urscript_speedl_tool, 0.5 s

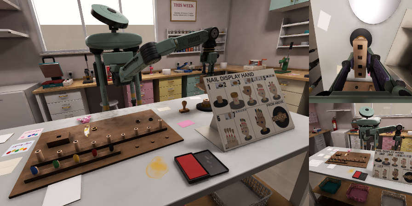R 315 173 894, -1 100 0, 50 0 -87, 28. Base. Camera 378, -2 34 94, 100 6 0

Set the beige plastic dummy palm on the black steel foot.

speedl(in_tool([0.013, 0.002, 0.040, 0.01, 0.01, 0.01]), a=5)
rq_move(255)
set_base([0.000, 0.000, 0.000])
